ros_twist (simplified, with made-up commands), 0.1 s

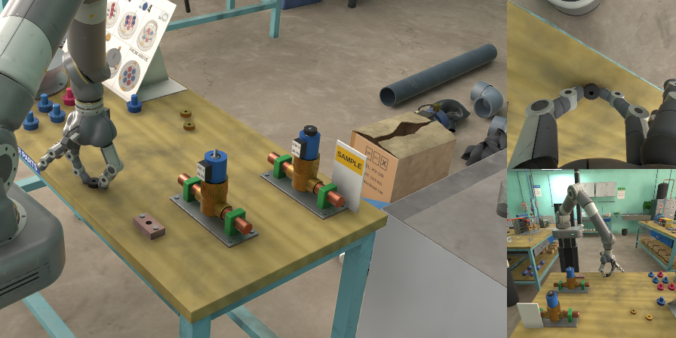R 497 369 24, 0 0 -100, -35 94 0, 25, tips 0 -25 176, 30 122 159, 0 23 178, -30 123 158. Camera -273 -842 932, 62 58 -52, 71 -70 7

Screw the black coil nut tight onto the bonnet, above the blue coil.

twist: {linear: {x: 0.001, y: 0.000, z: 0.005}, angular: {x: 0.00, y: 0.00, z: 0.00}}
gripper: {position: 0.009}
thumb: {thumb_x: 0.000, thumb_y: 0.000, thumb_z: 0.000}
index: {index_x: 0.000, index_y: -0.017, index_z: 0.012}
middle: {middle_x: 0.000, middle_y: 0.000, middle_z: 0.000}
ring: {ring_x: 0.000, ring_y: -0.017, ring_z: 0.011}
